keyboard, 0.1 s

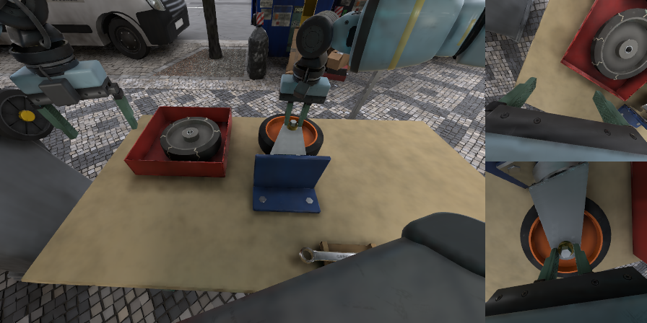R 150 300 416, -1 100 1, -99 -1 15, 29. L -303 229 296, -1 100 0, 96 1 28, 110. Base. Camera 425, 0 76 65, 100 0 0

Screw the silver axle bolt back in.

R> q12
